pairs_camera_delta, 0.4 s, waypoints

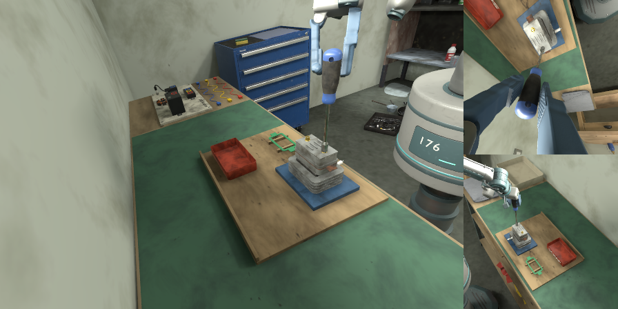R 208 -162 442, -4 98 20, 90 12 -41, 31. Base. Camera 1317, -16 -80 -57

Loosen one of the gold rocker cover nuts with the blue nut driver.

position x=-7 y=-6 z=+13 rotation rx=-8.3 ry=-41.3 rz=-28.5 grip=-14 | base forward=+0 left=+0 turn_left=+0.0
